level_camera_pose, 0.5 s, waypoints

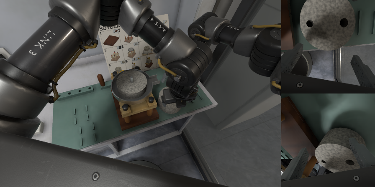R 153 506 427, -40 88 -26, 90 43 7, 80. L 157 484 292, 18 95 24, 98 -20 7, 95. Base. Head 12 55. Camera 1382, 0 82 57, 100 0 0
R538626357460588474590543507080 L539621323518595524598480507095 B500500500 E500500

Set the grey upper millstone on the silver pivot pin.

L539626323518595524598479507095
